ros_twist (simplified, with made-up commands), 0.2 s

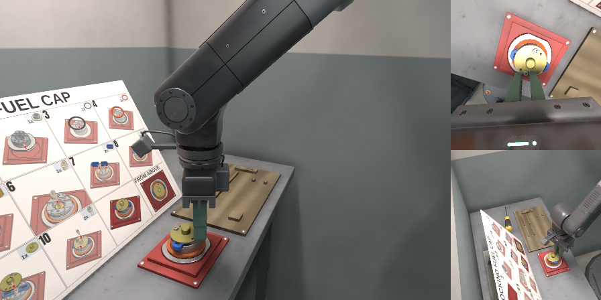R 548 141 51, 0 0 -100, 60 -80 0, 13. Base. Camera 295 455 344, 51 -78 -35, -83 -56 2

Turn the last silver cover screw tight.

twist: {linear: {x: 0.009, y: -0.008, z: 0.000}, angular: {x: 0.00, y: 0.01, z: 1.73}}
gripper: {position: 0.007}
cmd_vel: {linear: {x: 0.000, y: 0.000}, angular: {z: 0.00}}
